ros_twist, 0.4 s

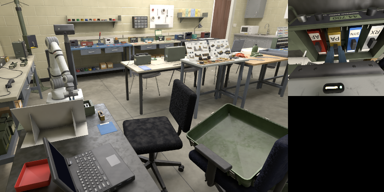R 460 121 780, 37 3 -93, -7 100 0, 11. Base. Camera 1983 175 1448, -86 34 -39, 37 93 -1

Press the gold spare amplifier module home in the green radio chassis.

twist: {linear: {x: 0.001, y: 0.000, z: -0.039}, angular: {x: 0.00, y: 0.00, z: 0.00}}
gripper: {position: 0.000}
cmd_vel: {linear: {x: 0.000, y: 0.000}, angular: {z: 0.000}}
